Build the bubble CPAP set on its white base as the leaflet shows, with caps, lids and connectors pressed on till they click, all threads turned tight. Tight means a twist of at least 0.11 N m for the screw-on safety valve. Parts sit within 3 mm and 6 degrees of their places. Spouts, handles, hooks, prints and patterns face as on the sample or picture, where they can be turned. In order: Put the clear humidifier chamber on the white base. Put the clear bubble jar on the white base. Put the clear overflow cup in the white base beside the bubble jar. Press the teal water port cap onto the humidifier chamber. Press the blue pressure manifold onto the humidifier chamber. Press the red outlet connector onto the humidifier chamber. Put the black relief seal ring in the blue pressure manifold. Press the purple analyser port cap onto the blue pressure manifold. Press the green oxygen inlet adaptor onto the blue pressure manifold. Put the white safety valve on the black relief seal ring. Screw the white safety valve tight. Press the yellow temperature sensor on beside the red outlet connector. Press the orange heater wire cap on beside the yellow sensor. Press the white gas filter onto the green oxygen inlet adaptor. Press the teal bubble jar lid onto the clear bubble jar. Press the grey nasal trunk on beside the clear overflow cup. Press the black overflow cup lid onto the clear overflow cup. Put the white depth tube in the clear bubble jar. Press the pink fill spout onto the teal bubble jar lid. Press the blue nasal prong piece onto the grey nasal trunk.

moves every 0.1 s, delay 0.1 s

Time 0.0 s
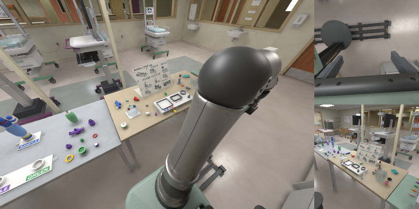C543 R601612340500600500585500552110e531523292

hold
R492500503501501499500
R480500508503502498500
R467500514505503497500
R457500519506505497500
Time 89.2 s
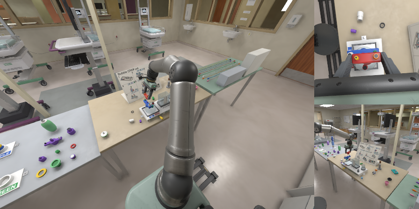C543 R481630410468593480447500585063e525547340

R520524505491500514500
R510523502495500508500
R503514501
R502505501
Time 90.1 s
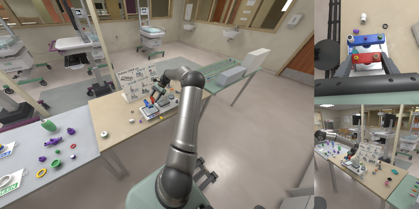C543 R491641412448579467447501585063e538561349

R500504501
R500505500
R500505500
R500505500
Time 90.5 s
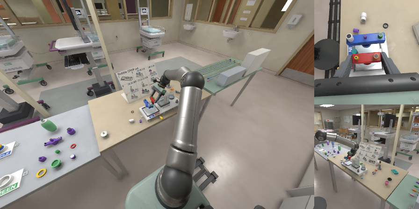C543 R491643412449579467446501584063e538562350

R500506500
R500506500
R500506500
R500507500
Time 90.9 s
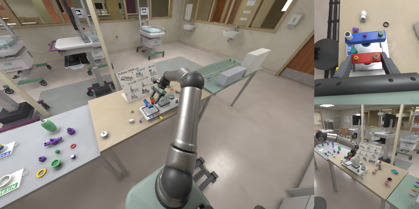C543 R490645413449579467446500584063e538563351

R500508500
R500509500
R500510500
R500510500
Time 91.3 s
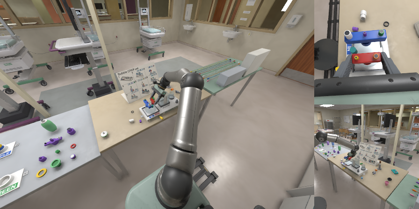C543 R491647413448579467446500584063e538564352

R500511500
R500514500
R500516500
R500519500
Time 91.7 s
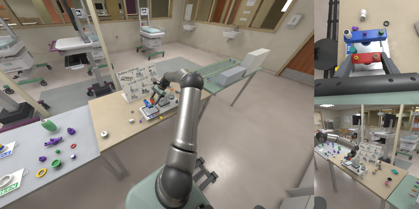C543 R490647413448579467446500584063e538564352

R500501501500500500500
hold
hold
hold
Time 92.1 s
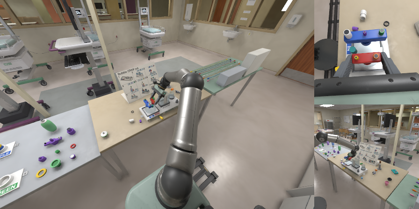C543 R491647413448579466446501584063e538564351

hold
hold
R500501500500500500510
hold
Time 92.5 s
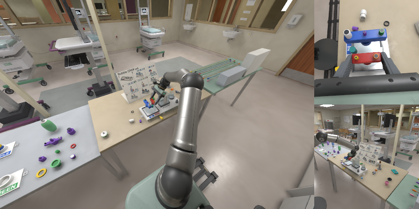C543 R491647413448579467446500584068e538564351

hold
hold
R501495501
R505483503
R503472504500502498500
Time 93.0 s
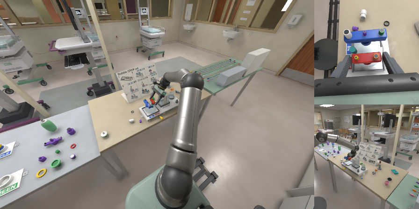C543 R491646413448579467446501584073e538564351

R492468502499507493500
R479472500498512488500
R468485498498517484500
R463498497498520481500
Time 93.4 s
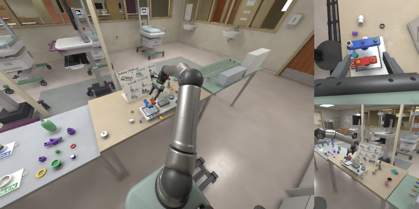C543 R487634414453583470456507589073e533556347

R461506497499521481500
R461513497500522482471
R461523497501522483500
R462531498503522484500
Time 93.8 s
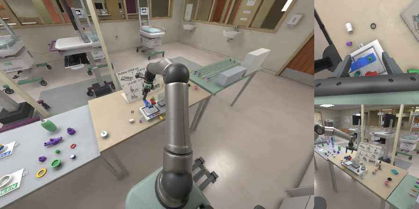C543 R470636412471594481490517598055e516550343

R464538497504522485500
R466541497504521487500
R468543498504520489500
R473540498505517490500
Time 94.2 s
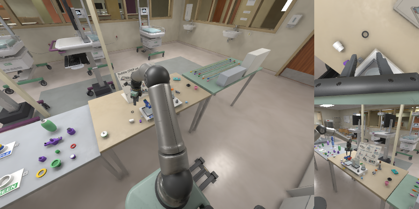C543 R454652411489599493526510596044e497553343

R479532498504513492500
R486522499503509495500
R495511500
hold
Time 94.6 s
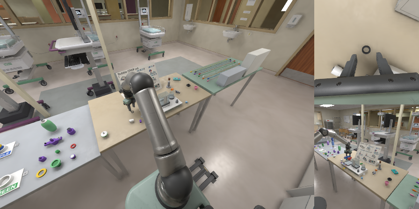C543 R445666410500600499546501589044e483561344

hold
hold
hold
R499505500
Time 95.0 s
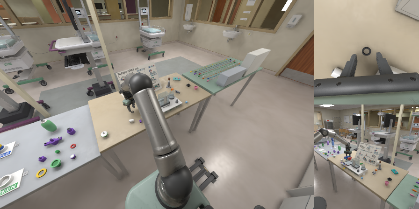C543 R444667410500600500546500589044e483561344

R499510499
R500514499500501500500
R501515500
R500513501
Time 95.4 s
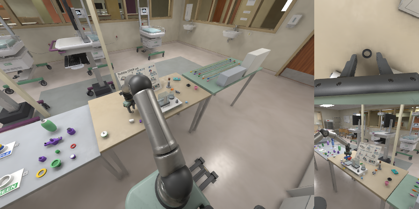C543 R444671410500600500547500588044e482562345

R500510500
R500507500
R500504500
hold
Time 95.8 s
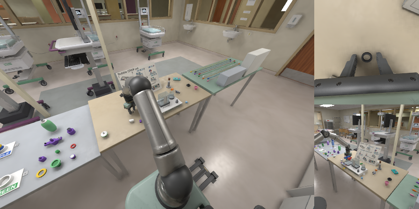C543 R444676410500600500547500588044e481565346

hold
R500500500500500500460
R500500500500500500460
R500500500500500500471
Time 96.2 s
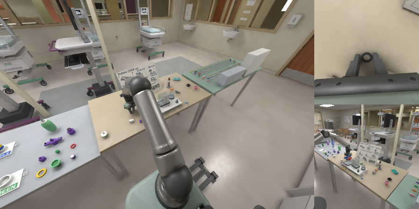C543 R444676410500600500547500588024e481565346

hold
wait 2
R501487500
R503472499500501500500
R510460497500503500500
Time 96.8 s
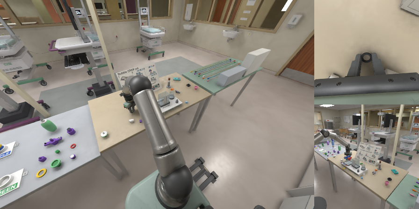C543 R445672410500600500547500588024e482564345

R516454495500506500500
R520450494500507500500
R522451493500508500500
R525453493500509500500
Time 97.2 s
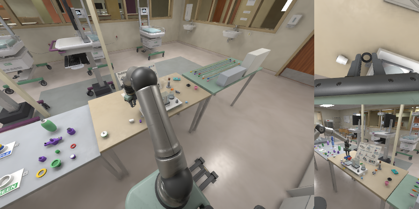C543 R452651408500600501555499584024e488551338

R529456491499511500500
R536463489499513500500
R542473488500515500500
R545488486500517500500
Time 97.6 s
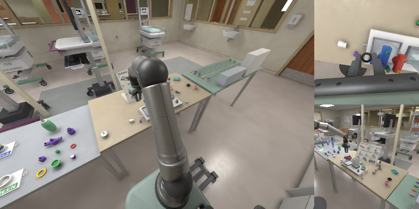C543 R466633404500600501570500572024e496540327

R546502487499517499500
R535513490499513499500
R521517493500508500500
R509512497500504500500
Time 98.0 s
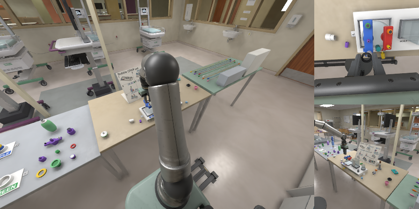C543 R483635398500600500584500555024e502534321

hold
hold
R500500500
hold
R500501500
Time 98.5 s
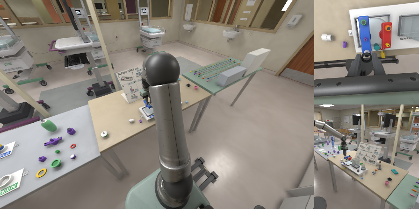C543 R485637398500600500585500553024e503534321

R500502501499500500500
R500504501
R500505500
R500505499
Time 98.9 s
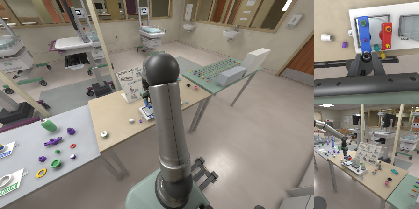C543 R485638398500600499585500553024e503535322

R500506500
R500506500
R500505500
R500507500
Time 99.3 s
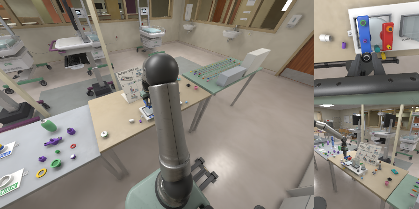C543 R485640398500600499585500553024e503535323

R500508500
R500507500
R500507500
R500507500
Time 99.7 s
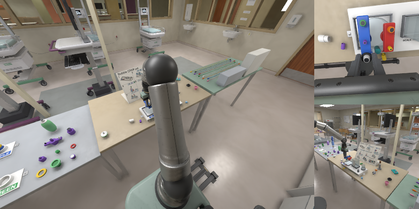C543 R485643398500600499585500553024e502536324

R500507499
R500509499
R500511499
R500514499
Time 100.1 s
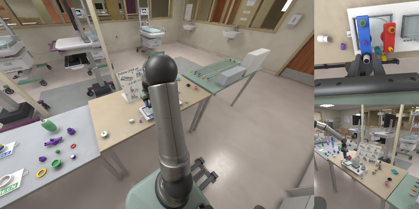C543 R485643399500600500585500553024e502536325

R500516499
R500518499499500499500
R500501501500500500500
R500501500499500500500
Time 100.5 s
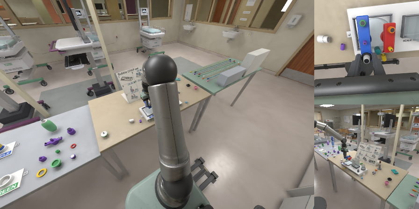C543 R485643399500600500585500553024e502536325

hold
hold
hold
hold
R500501500500500500510
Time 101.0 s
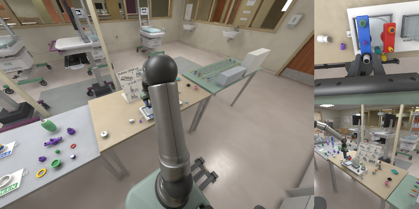C543 R485643398500600500585500553024e502536324

hold
R500500499
R500489499
R499477499
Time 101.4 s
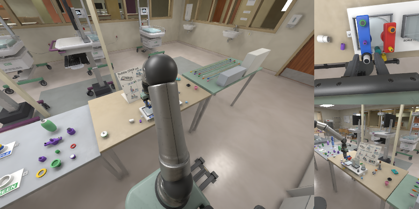C543 R485643398500600499585500553034e502536324

R491472492503505501500
R480475483507510502500
R474496477510512503500
R474522477510513503500
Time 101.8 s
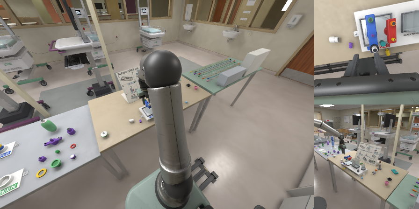C543 R479632393498600507590498544034e503531315

R477538481508511503500
R482544484506509503500
R486547487505507503500
R487546489505506503500
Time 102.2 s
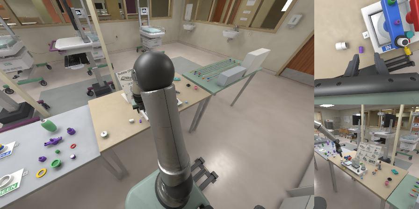C543 R470650385496598519596498528034e498530311

R490539491504505502500
R493530494503503501500
R496517497
hold
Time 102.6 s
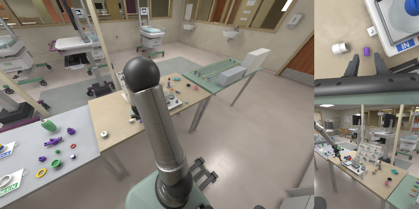C543 R466666381495597525597499522034e489535317

R500500499500500501500
hold
hold
hold
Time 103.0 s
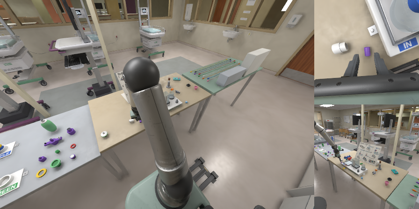C543 R466666381494597525597500522034e489536318

hold
R501505502500499500500
R501510503500498500500
R501514503
R500515502
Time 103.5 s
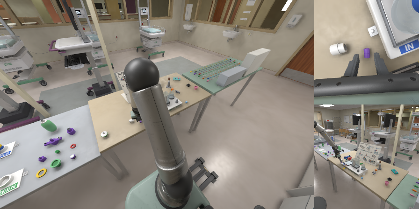C543 R466669382494597525597500524034e489537320

R500514502
R500510502
R500506501
R500504501
